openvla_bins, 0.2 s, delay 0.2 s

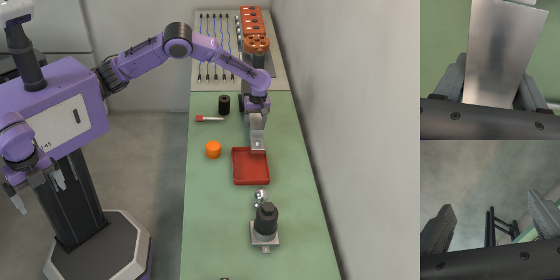R -417 137 930, 1 72 69, 71 -49 51, 94. L 178 -64 1484, 0 72 69, -100 0 1, 55. Base. Camera 1044, -1 -72 -69

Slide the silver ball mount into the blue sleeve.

128 128 128 128 128 128 255 128 116 141 128 128 128 121 128 128 128
